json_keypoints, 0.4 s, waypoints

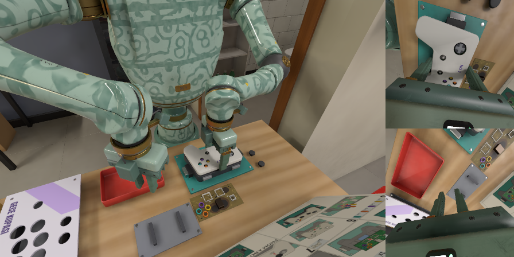R 467 -209 934, 1 0 -100, 65 76 1, 24. L 409 3 876, 0 0 -100, 100 0 0, 79. Base. Camera 730 -198 1302, -71 28 -65, 39 92 -2
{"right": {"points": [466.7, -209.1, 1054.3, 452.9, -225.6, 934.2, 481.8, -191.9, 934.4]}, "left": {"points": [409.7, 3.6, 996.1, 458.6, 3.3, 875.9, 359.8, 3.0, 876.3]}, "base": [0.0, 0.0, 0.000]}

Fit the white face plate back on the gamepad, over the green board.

{"right": {"points": [466.7, -209.1, 1054.3, 452.9, -225.7, 934.2, 481.8, -191.9, 934.4]}, "left": {"points": [409.8, 3.5, 988.9, 454.1, 3.2, 868.9, 365.3, 2.9, 869.0]}}
